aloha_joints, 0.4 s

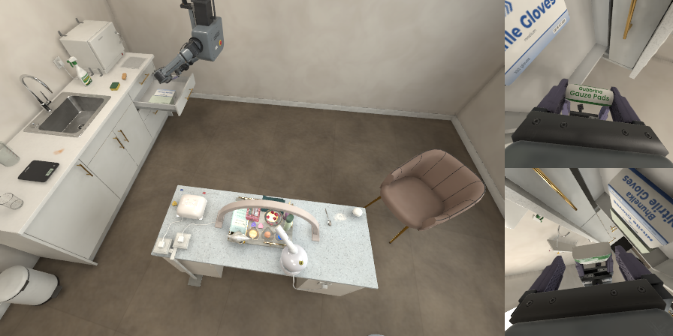R joints 19 21 -42 66 -27 31 -44, 538 -9 822, 45 89 -3, -46 20 -86, 94. L joints 57 44 -106 98 11 -19 -14, 543 78 835, 64 -57 -51, 47 -23 85, 75. Torso joints 444. Base. Camera -994 1919 2246, 17 -55 -82, -96 -29 0
[1.003, 0.768, -1.848, 1.702, 0.199, -0.323, -0.239, 0.80, 0.338, 0.374, -0.729, 1.159, -0.477, 0.539, -0.768, 1.00, 0.444, 0.000, 0.000, 0.000]

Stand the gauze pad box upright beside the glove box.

[1.043, 0.709, -1.869, 1.692, 0.125, -0.469, -0.341, 0.77, 0.248, 0.540, -0.711, 1.440, -0.406, 0.306, -0.900, 1.00, 0.443, 0.000, 0.000, 0.000]
